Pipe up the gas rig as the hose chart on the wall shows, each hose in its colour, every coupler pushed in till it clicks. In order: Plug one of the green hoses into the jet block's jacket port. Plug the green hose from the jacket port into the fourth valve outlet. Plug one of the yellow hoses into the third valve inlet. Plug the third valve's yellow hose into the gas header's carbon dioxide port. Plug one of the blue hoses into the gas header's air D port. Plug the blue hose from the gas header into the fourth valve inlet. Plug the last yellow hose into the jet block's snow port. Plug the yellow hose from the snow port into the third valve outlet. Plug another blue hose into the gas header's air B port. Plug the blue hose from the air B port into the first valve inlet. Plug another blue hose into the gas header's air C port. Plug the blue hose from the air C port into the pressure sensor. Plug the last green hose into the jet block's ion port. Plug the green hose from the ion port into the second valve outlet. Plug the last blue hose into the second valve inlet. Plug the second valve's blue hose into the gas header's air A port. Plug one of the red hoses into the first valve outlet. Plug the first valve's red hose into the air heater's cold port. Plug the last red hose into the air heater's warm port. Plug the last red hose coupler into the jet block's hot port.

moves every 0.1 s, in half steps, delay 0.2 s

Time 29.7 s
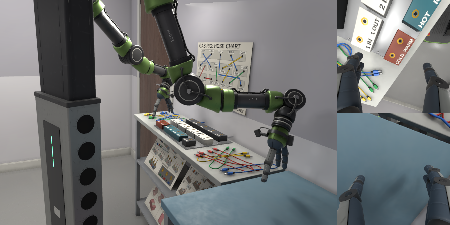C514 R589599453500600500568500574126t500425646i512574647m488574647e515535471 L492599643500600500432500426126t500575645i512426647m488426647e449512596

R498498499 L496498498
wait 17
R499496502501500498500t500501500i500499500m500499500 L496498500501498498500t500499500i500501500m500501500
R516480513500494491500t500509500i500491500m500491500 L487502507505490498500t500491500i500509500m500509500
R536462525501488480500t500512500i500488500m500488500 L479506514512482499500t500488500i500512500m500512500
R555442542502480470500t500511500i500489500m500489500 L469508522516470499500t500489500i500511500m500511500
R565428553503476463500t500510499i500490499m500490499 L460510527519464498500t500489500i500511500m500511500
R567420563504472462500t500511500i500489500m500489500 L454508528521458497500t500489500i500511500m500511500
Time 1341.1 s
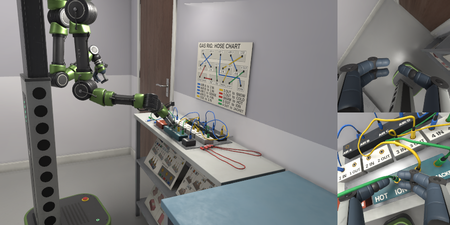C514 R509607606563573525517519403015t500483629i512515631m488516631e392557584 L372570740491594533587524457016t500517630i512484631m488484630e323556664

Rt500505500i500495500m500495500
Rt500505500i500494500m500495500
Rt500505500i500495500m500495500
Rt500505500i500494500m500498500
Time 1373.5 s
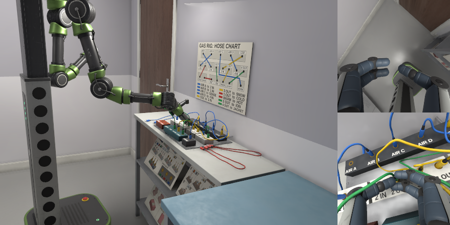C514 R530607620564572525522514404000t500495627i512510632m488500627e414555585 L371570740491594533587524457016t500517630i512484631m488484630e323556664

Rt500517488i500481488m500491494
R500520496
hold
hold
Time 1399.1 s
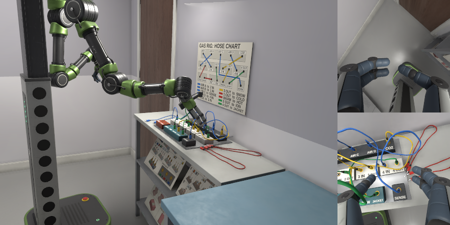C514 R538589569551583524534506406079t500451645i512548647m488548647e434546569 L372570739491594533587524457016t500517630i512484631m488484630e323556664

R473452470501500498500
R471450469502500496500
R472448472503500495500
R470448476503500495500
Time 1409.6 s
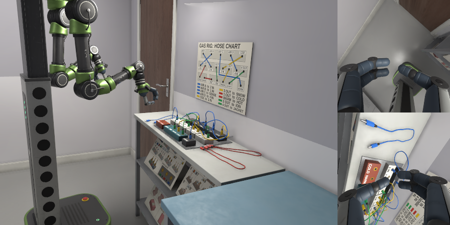C514 R479586652560573533532440574015t500483629i512515630m488516631e393557586 L372570740491594533587524457016t500517630i512484631m488484630e323556664

R466578563467442485500
R466588559468442484500
R469594552470444485500
R476590537476452485500
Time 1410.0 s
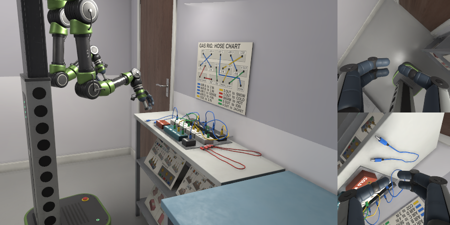C514 R473598663553576536501456590015t500483629i512515630m488516631e394557588 L372570740491594533587524457016t500517630i512484631m488484630e323556664

R485576524483464489500
R490548511490478493500
R496524503
hold
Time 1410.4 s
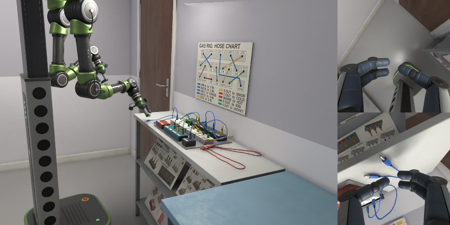C514 R469612670550578539474470592015t500483629i512515630m488516631e394557590 L372570740491594533587524457016t500517630i512484631m488484630e323556664

R499502497
hold
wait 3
R499498497
R500498496
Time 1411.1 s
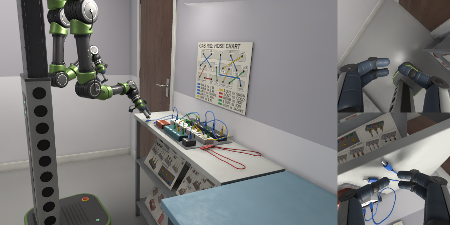C514 R469614670549578539472471592015t500483629i512515630m488516631e394557589 L372570740491594533587524457016t500517630i512484631m488484630e323556664

hold
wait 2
R500510500500502500500
R500518500500504500500
R499526497
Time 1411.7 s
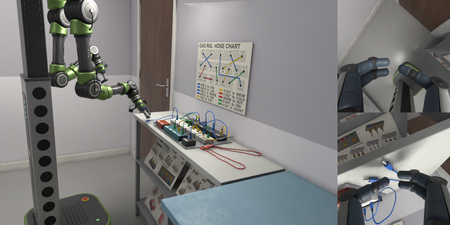C514 R469614670549578539472471592015t500483629i512515630m488516631e394557589 L372570740491594533587524457016t500517630i512484631m488484630e323556664

R499526497500504500500
R499524497
R499518497
R499512497
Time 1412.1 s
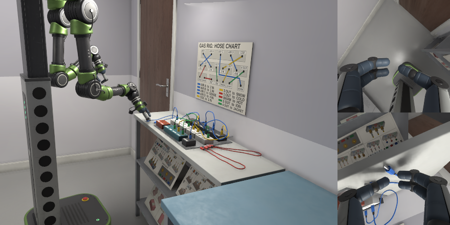C514 R469618670550578538473472592015t500483629i512515630m488516631e395557590 L372570740491594533587524457016t500517630i512484631m488484630e323556664

hold
hold
hold
R498502499504500502500t500504500i500495500m500495500
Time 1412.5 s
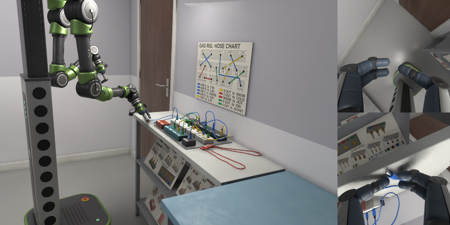C514 R470620669550578538474472592015t500483629i512515630m488516631e395557591 L372570740491594533587524457016t500517630i512484631m488484630e323556664

R501504498504500505500
R502506496506500505500t500504500m500495500
R502506496506500505500t500504501i500495500m500495500
R500506496t500499501i500500501m500495500
Rm500495500
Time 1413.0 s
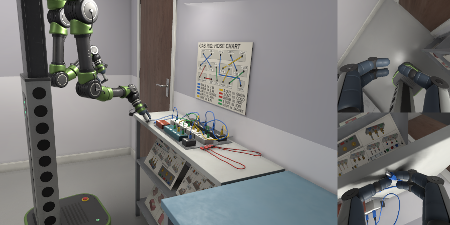C514 R470621670548578540475469592007t500488628i512512630m488511631e395557590 L372570740491594533587524457016t500517630i512484631m488484630e323556664

R499506497502500501500t500500501i500499500m500500499
Rt500502500i500498499m500500499
hold
Rt500501500
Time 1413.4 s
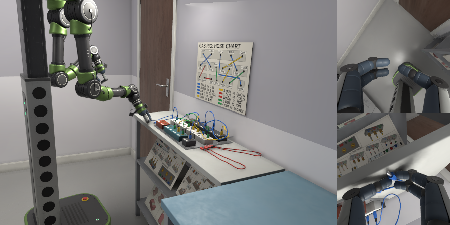C514 R470621669548578541475467591004t500489629i512512631m488507630e395557590 L372570740491594533587524457016t500517630i512484631m488484630e323556664

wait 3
Rt500503499i500495498m500498499
Rt500506497i500492497m500495498
Rt500509494i500490495m500494496
Rt500508495m500495497
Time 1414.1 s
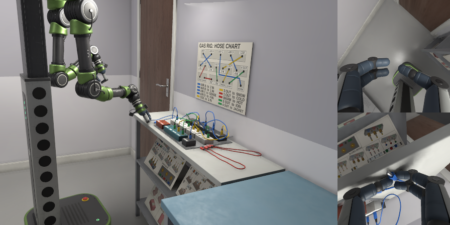C514 R470621669547578542475467591003t500490628i512513630m488507629e395557590 L372570740491594533587524457016t500517630i512484631m488484630e323556664

Ri500489495
R499502497t500505498i500489496
R499496497
R499488497i500489495
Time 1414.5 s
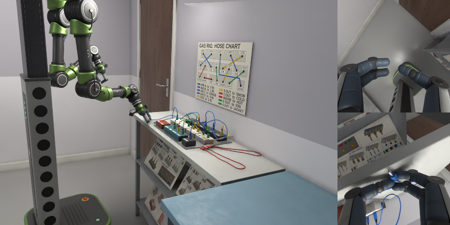C514 R470621669547578542475466591000t500493626i512513630m488502627e395557590 L372570740491594533587524457016t500517630i512484631m488484630e323556664

R498478499i500488494
R498470499t500504498i500489494m500499500
R498470499t500501500i500491495m500501501
R498474499t500500501i500492496m500502502
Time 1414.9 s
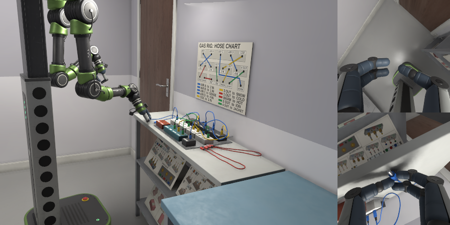C514 R470619669547578541475467591000t500492627i512512631m488502627e394557589 L372570740491594533587524457016t500517630i512484631m488484630e323556664

hold
Rt500502500
Ri500493496
R499498497
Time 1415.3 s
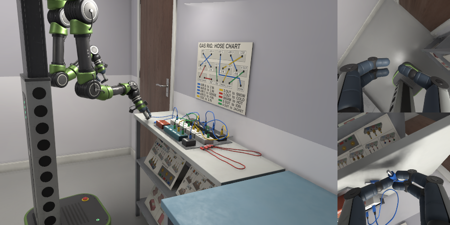C514 R470616669547578541475467591000t500490629i512512631m488504629e394557589 L372570740491594533587524457016t500517630i512484631m488484630e323556664

R499498497
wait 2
R498476508501498498500
R498452517503496495500
R499420529505492494500
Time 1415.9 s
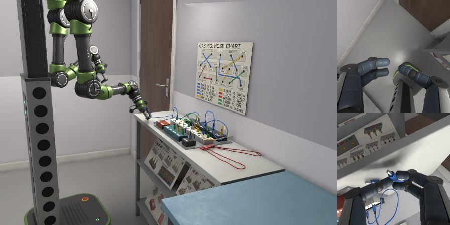C514 R470615669547578541475467591000t500490629i512512632m488504629e394557589 L372570740491594533587524457016t500517630i512484631m488484630e323556664

R500400536506488492500
R502386539507484490500
R503382542507482490500
R506382541507480490500
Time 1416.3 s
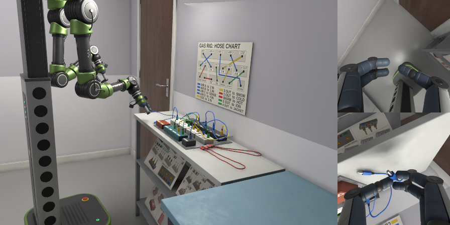C514 R470605673548575545471466589000t500490629i512512632m488504629e394557589 L372570740491594533587524457016t500517630i512484631m488484630e323556664

R509382543507478490500
R511382544507478490500
R514382543507476490500
R517382542508476493500
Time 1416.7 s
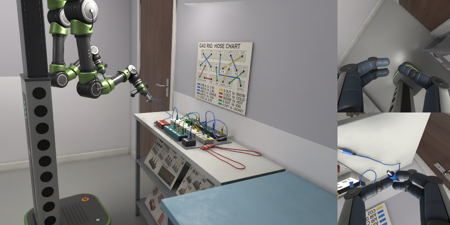C514 R471586681546571553459464584001t500490629i512512632m488504629e396557592 L372570740491594533587524457016t500517630i512484631m488484630e323556664

R518382540508474493500
R519382541508474493500
R520382540509472491500
R518380539509472491500
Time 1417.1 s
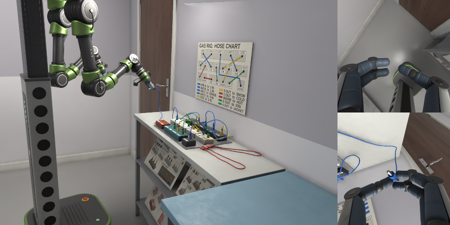C514 R474564689541566563445463575001t500490629i512512632m488504629e401555601 L372570740491594533587524457016t500517630i512484631m488484630e323556664

R519380537508472493500
R518380536508472493500
R519380534508472493500
R517380533508472493500
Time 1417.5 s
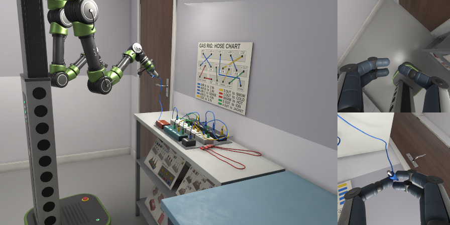C514 R476547695534562571434462565001t500490629i512512632m488504629e406553607 L372570740491594533587524457016t500517630i512484631m488484630e323556664

R518378531510472494500
R516376531510472494500i500492495
R517376529510472494500
R515378528509472496500
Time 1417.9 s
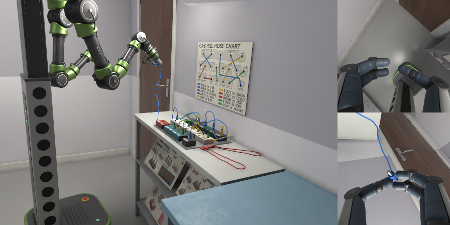C514 R480525702523557579422462550001t500490629i512512632m488504629e418547619 L372570740491594533587524457016t500517630i512484631m488484630e323556664

R517378529509472496500
R515376528509472496500
R515380528509474496500
R511396522509476496500
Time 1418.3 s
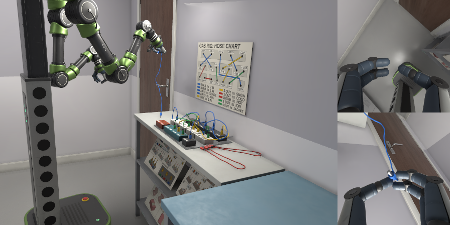C514 R482508707513553584415462537001t500490629i512512632m488504629e426540627 L372570740491594533587524457016t500517630i512484631m488484630e323556664

R508418515506482496500
R505448507t500504497i500498500m500498499
Rt500505497i500499501m500497499
Rt500506496i500498500m500496498
